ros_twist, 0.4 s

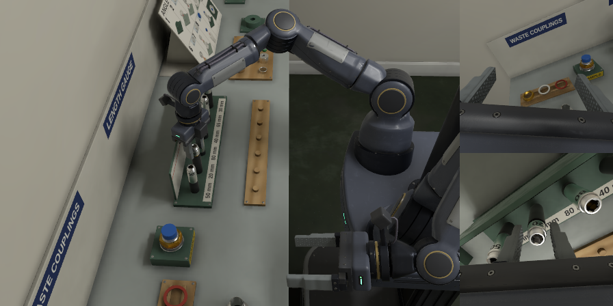R 591 -108 108, 0 0 -100, -48 -87 0, 37. L 322 343 321, 98 -7 -21, -15 -89 -43, 110. Base. Camera 374 743 1047, 9 -66 -74, -100 -8 -5

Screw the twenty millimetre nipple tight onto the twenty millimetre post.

right_twist: {linear: {x: -0.001, y: 0.000, z: 0.000}, angular: {x: 0.00, y: 0.01, z: 1.61}}
right_gripper: {position: 0.017}
left_twist: {linear: {x: 0.000, y: 0.000, z: 0.000}, angular: {x: 0.00, y: 0.00, z: 0.00}}
left_gripper: {position: 0.110}
cmd_vel: {linear: {x: 0.000, y: 0.000}, angular: {z: 0.000}}
